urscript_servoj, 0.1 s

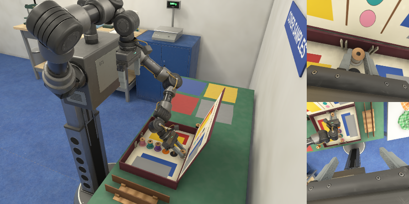R joints 144 30 -90 124 -84 54 -172, 343 -178 1362, 0 0 -100, 0 -100 0, 110. L joints 55 11 -108 92 -4 -78 -70, 538 13 843, 77 -4 -64, -5 -100 0, 31. Torso joints 842. Base. Camera 699 -841 1752, -30 77 -56, 93 37 0
servoj([2.5133, 0.5188, -1.5687, 2.1642, -1.4658, 0.9363, -3.0097]) # right
rq_move(0) # right
servoj([0.9648, 0.1948, -1.8873, 1.6067, -0.0754, -1.3556, -1.2174]) # left
rq_move(184) # left
set_torso([0.842])
set_base([0.000, 0.000, 0.0000])

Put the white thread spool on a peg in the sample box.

servoj([0.9647, 0.1936, -1.8892, 1.6076, -0.0745, -1.3578, -1.2164]) # left
rq_move(191) # left
